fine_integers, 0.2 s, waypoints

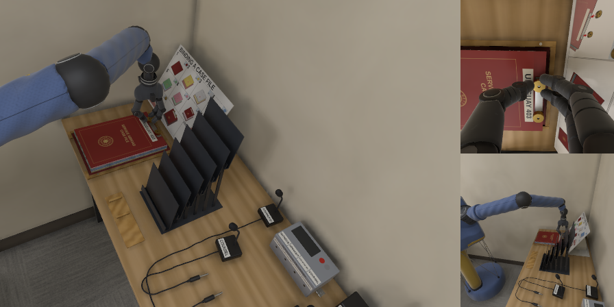R 775 -780 57, 0 1 -100, 49 -87 -1, 10, tips 0 -17 176, 15 14 177, -15 17 178. Base. Camera -248 -946 1014, 67 -13 -73, -1 -98 18
77461,-78044,5739,-30317,-7922,-4,988,0,-1697,17594,1517,1359,17659,-1517,1723,17805,0,0,0

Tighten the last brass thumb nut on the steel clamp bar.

77413,-78037,5809,-30349,-7885,-7,1519,0,-2039,17614,1517,1661,17683,-1517,2048,17851,1,10,4
